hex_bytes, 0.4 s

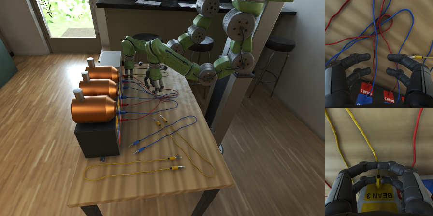R -203 650 1055, -6 100 -1, 12 0 -99, 0, tips 19 -7 129, 18 4 129, -18 11 129, -18 -12 129. L -17 570 810, 0 100 0, 60 0 -80, 34, tips 18 25 131, 18 -25 131, -18 -25 130, -18 25 131. Base. Camera 672, 4 66 75, 100 -6 0

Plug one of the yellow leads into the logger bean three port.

79D7FC7FB7F78087F0FFF8008008008008008008008008008008008008118087F78057FA800BC78008008008008008008008008008008008007FD7FF7FD
